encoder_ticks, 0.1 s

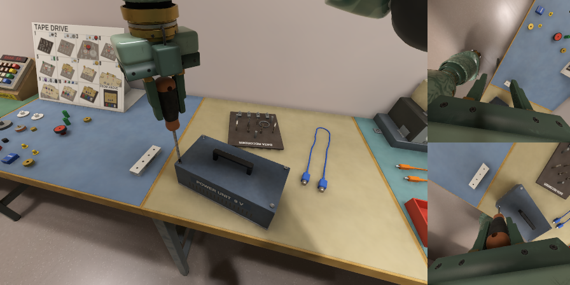R joints 136 -6 -99 67 -94 113 1, 489 81 1071, 0 0 -100, 54 -84 0, 32. L joints 148 64 -101 101 -127 152 -113, 439 362 1123, -1 -1 -100, 100 0 -1, 50. Torso joints 215. Base. Head 0 43. Camera 205 1 1253, 73 0 -68, 0 -100 0
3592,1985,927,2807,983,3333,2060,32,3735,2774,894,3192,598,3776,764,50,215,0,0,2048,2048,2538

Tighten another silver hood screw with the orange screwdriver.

3587,1987,930,2813,978,3330,2191,0,3734,2774,894,3191,598,3775,764,50,215,0,0,2048,2048,2538
